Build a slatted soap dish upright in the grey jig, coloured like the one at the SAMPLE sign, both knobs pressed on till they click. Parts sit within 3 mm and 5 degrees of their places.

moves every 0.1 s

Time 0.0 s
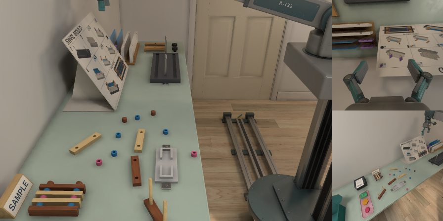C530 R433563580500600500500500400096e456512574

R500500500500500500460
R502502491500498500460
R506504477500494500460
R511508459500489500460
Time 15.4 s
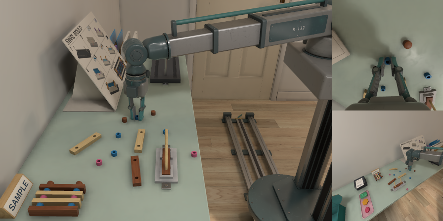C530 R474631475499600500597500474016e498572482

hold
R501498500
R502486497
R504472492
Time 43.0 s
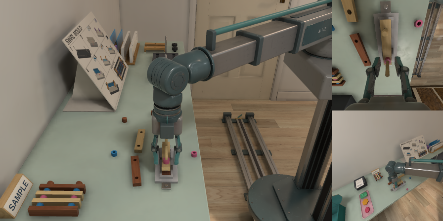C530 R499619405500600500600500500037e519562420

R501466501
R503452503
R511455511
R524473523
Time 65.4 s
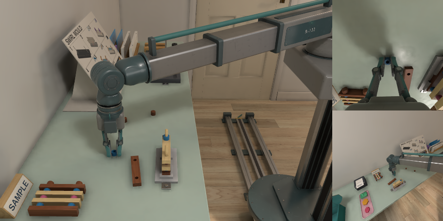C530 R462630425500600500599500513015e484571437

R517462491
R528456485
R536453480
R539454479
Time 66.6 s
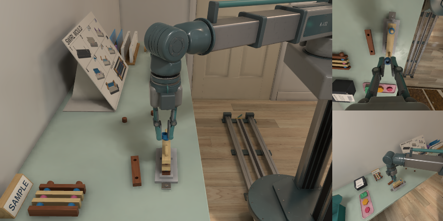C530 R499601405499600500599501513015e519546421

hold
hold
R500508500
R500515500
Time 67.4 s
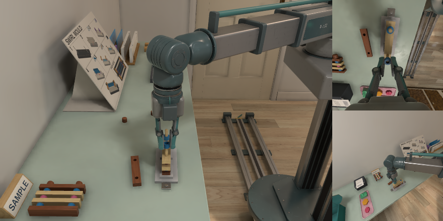C530 R499609405500600500599500513015e519552420

R500522500
R500520500
R500513500
hold
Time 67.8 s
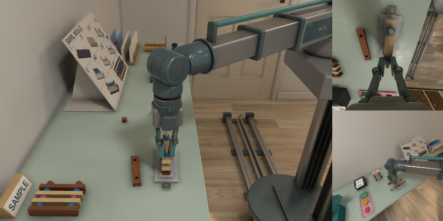C530 R499615405500600500599500513015e519558420

hold
hold
R500501500500500500522
hold
hold
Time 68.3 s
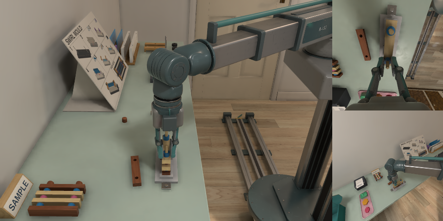C530 R499615405499600500599501513022e519558420

hold
hold
hold
R500494500
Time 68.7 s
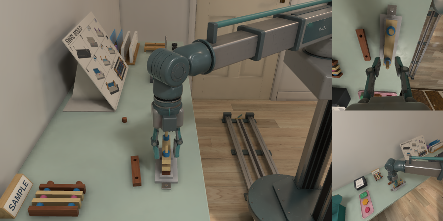C530 R499615405499600500599501513038e519558420

R500482500
R492474501
R477471503500499500500
R463483505
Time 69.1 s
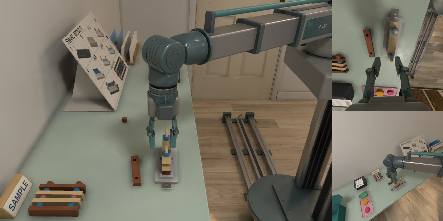C530 R495607405499600500599501514038e517552420

R454504506
R457526506500499500505
R465543504
R477547503500499500500
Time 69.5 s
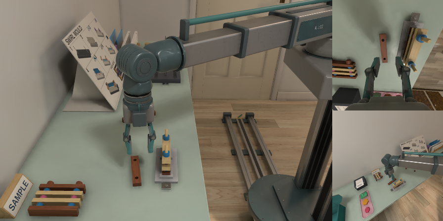C530 R481616407500600500599500515043e503557421

R487541502
R494528501
R498515501
hold
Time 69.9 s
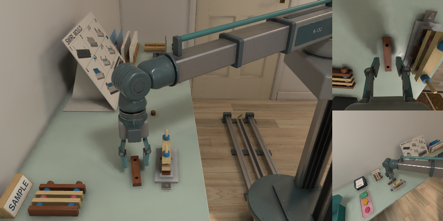C530 R479625407500600500599500515043e500567421

hold
hold
R499506500
R499513500
R500517500
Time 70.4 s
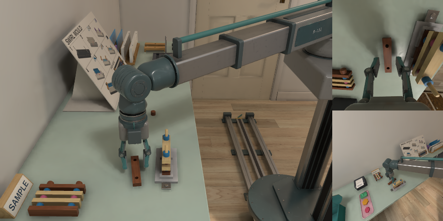C530 R479627407500600500599500515043e499568421

R500516500
R500511500
R500505500
hold
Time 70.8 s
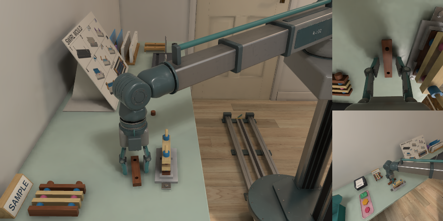C530 R479631407500600500599500515043e499572421

R500500500500499500460
R500500500500499500460
R500500500500500500460
hold
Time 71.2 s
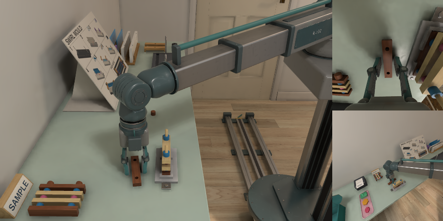C530 R479631407500600500599500516027e499572421

R500500500500500500467
hold
R500497500
R502485501500501500500
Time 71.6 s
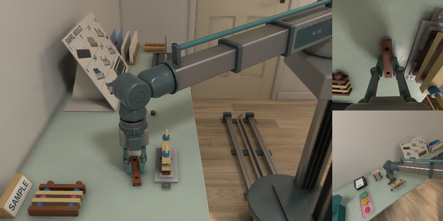C530 R479631407500600500599500516021e499572421

R506470502500502500500
R516456505500504500500
R526448508500506500500
R536446511500508500500
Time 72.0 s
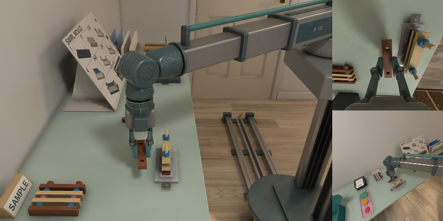C530 R485616409499600500599501510021e504561423

R541451513500509500500
R540466512500508499500
R535480510500507499500
R523492507
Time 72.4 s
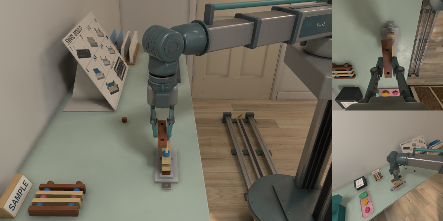C530 R498604413500600500600500501021e517549428

hold
hold
R500500500
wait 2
R500504500
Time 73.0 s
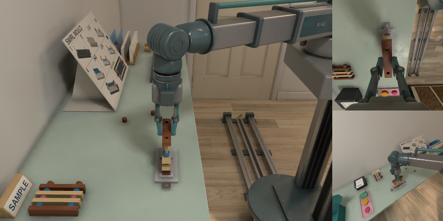C530 R499604414500600500600500500021e519548429

R500508499
R500510499
R500510499
R500511500
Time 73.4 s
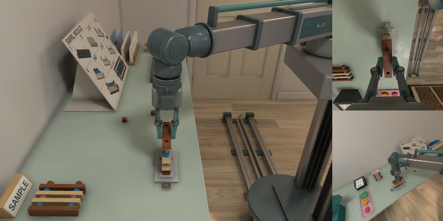C530 R499607414500600500600500500021e519551429

R500513500
R500514500
R500513500
hold
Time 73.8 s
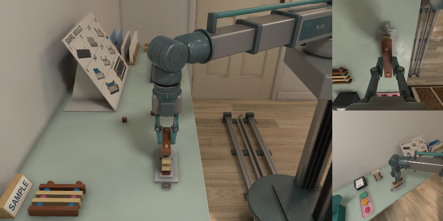C530 R499611414500600500600500500021e519555429

R500504500
hold
hold
R499501500500500500516
hold
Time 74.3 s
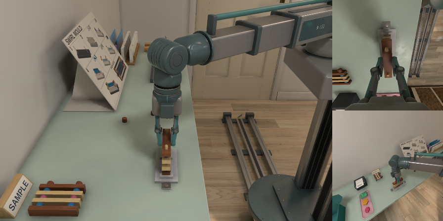C530 R499612414500600500600500500021e519555429

hold
R500501500
hold
hold
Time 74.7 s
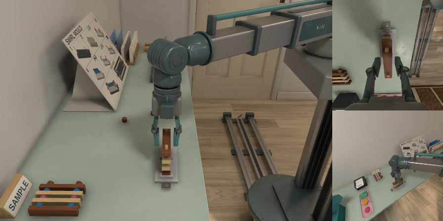C530 R499612414500600500600500500037e519556429

R500493501
R499480504500501500500
R497475517500502500500
R494479536500503500500
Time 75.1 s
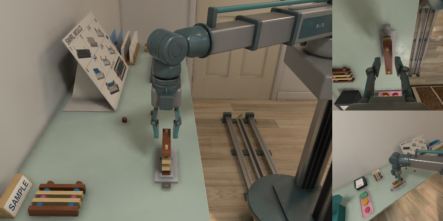C530 R499606417500600500600500499037e519551430

R492488554500503500500
R491495563500503500500
R490498566500503500500
R490500567500503500500
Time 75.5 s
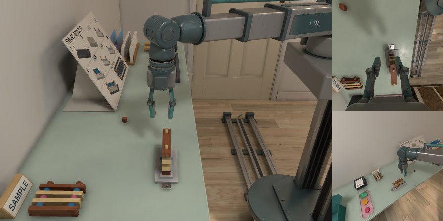C530 R495604438500600500600500495037e517549448

R489502567500503500500
R490507566501503500500
R490515564501503500500
R490524560501503500500
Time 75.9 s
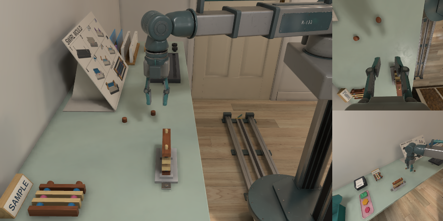C530 R491607460500600500600500492037e515551468

R491533557500503500500
R491539553500503501500
R493539546501503501500
R494533537
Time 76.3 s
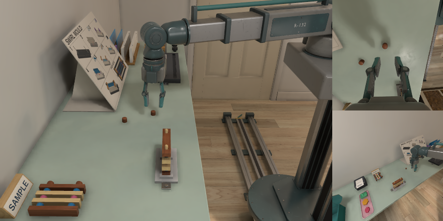C530 R488620478500600500599500488037e512561484

R496522525501502500500
R498512513500501500500
R499504505
hold
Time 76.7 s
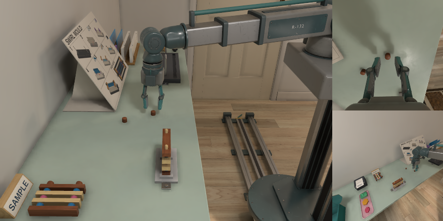C530 R487624483500600500599500487037e512566489

hold
R500507500
R500514500
R500518500
R500517500
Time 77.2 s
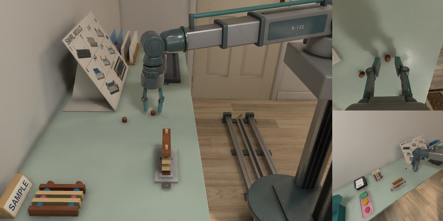C530 R487628483500600500599500487037e512569489

R500511500
hold
hold
R500500500500500500463
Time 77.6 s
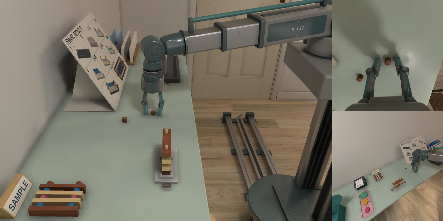C530 R487631483500600500599500487037e512571489

hold
hold
hold
hold
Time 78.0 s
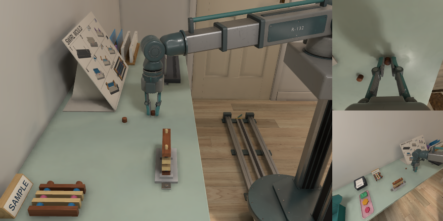C530 R487631483500600500599500487017e512571489

hold
R501498499
R501486496
R502471491
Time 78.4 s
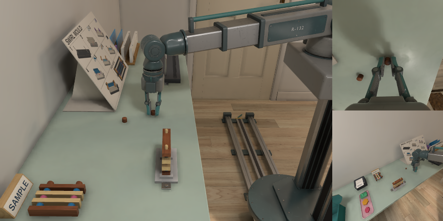C530 R487630483500600500599500487016e512570489

R504458478
R506451465
R508450455
R509451451
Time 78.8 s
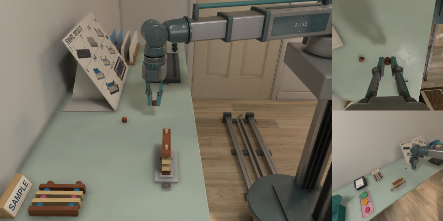C530 R489614472499600500599501487016e513557480

R510459446
R511468440
R512481435
R513491432
